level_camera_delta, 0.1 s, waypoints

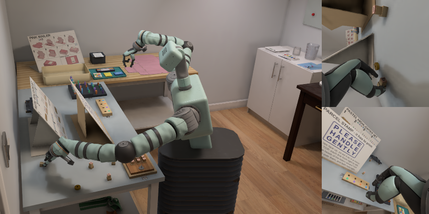R -164 666 1905, 0 100 0, -100 0 -4, 10, tips 13 23 104, 13 55 105, 5 36 62. L -497 947 1277, -63 77 -11, 17 0 -99, 16, tips 12 -20 104, 13 -60 106, 5 -37 62. Base. Camera 970, 2 44 90, 100 -5 0

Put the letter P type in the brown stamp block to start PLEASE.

R499500500500501499501t500500500i500500500m500500500 L499506499500501500501t500500500i500500500m500500499 B500500500
